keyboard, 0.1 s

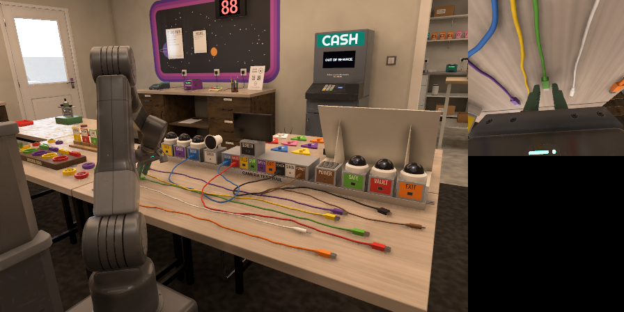R -388 424 1200, -41 87 28, -56 0 -83, 24. Base. Camera 453, -1 29 96, 100 3 0

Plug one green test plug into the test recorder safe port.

> a1 f3 w1
